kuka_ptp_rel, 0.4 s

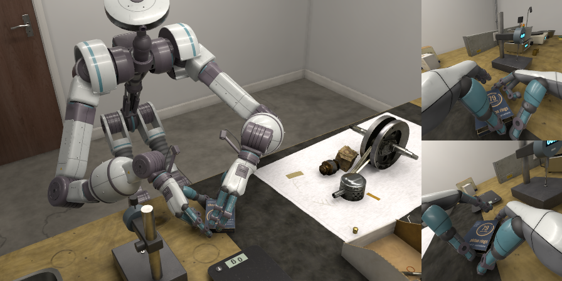R joints 61 29 -25 114 20 -67 89, 825 -105 12, 42 67 -61, 84 -54 -1, 87, tips 23 -15 152, 22 130 152, 9 55 93. L joints 90 20 -44 85 69 -65 15, 851 -87 48, -14 -44 -89, -81 57 -16, 119, tips 21 15 151, 30 -130 154, 6 -130 154. Torso joints 354. Camera 1700 -566 875, -75 41 -51, 50 86 -4

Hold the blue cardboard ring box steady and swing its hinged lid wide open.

R: PTP_REL {A1 0.19, A2 0.07, A3 0.07, A4 -0.56, A5 0.31, A6 0.34, A7 -0.26}
R: GRIP(65.5)
R: SET_thumb({thumb_x 2.2, thumb_y 0.9, thumb_z 0.6})
R: SET_index({index_x 1.2, index_y -7.4, index_z 0.7})
R: SET_middle({middle_x 0.2, middle_y -1.2, middle_z -3.6})
L: PTP_REL {A1 -0.38, A2 0.73, A3 1.13, A4 3.62, A5 -4.51, A6 4.17, A7 2.49}
L: SET_thumb({thumb_x -0.5, thumb_y -2.2, thumb_z 1.1})
